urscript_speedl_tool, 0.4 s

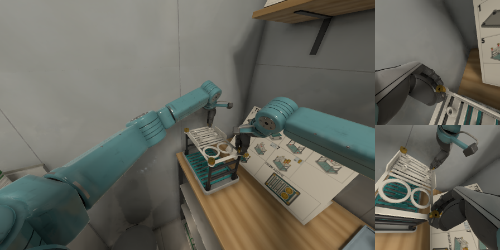R 210 322 382, 0 100 0, 11 0 99, 17, tips 14 30 125, 25 60 126, 6 64 125. L 121 322 594, -1 100 0, -18 0 -98, 17, tips 16 -31 124, 24 -63 125, 6 -64 125. Base. Head 34 29. Camera 509, 0 49 87, 100 0 0

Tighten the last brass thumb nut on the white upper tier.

speedl(in_tool([-0.001, 0.000, -0.001, -0.01, 0.00, 1.52]), a=5) # right
rq_move(251) # right
set_thumb([0.005, 0.012, -0.007]) # right
set_index([0.000, -0.003, -0.002]) # right
set_middle([0.000, -0.007, -0.004]) # right
speedl(in_tool([-0.001, 0.000, 0.000, 0.00, 0.02, 1.51]), a=5) # left
rq_move(252) # left
set_thumb([0.000, -0.006, -0.004]) # left
set_index([0.000, 0.002, -0.001]) # left
set_middle([-0.001, 0.004, -0.002]) # left
set_base([0.000, 0.000, 0.000])
set_head([0.00, 0.00])
